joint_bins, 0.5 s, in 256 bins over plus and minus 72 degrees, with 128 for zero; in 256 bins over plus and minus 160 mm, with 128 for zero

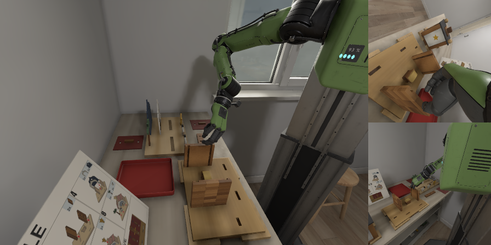R joints -50 69 137 -39 11, 314 -302 167, 36 -40 -85, 65 75 -8, 23, tips 15 28 124, 24 66 126, 6 66 125, -10 40 65. Torso joints 874. Base. Camera 749 8 536, -62 -61 -50, -72 69 4

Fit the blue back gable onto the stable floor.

136 138 115 116 146 66 128 128 128 128 128 128 128 128 128 128 128 128 129 128 128 128
